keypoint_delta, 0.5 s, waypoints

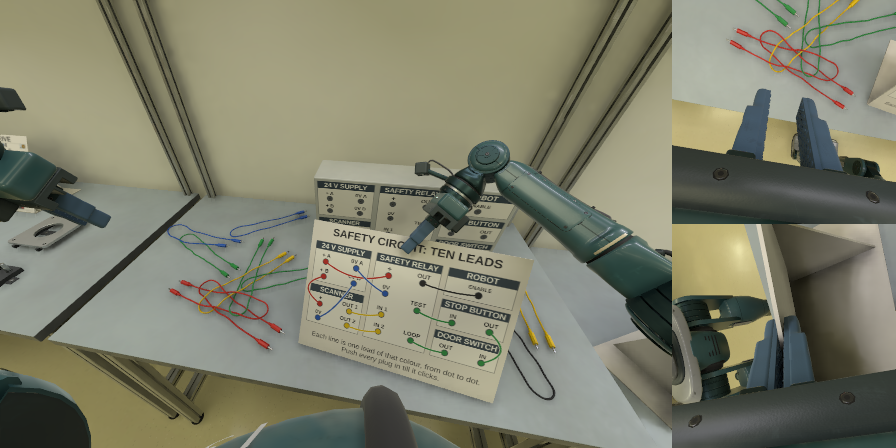R 145 340 356, -62 74 -26, 25 50 83, 3. L -364 216 286, 7 90 44, 99 0 -17, 24. Base. Head 9 39. Camera 589, 0 62 78, 100 0 0

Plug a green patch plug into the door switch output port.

R495502492502501498499496491 L500500501500500499500500499 B500500500
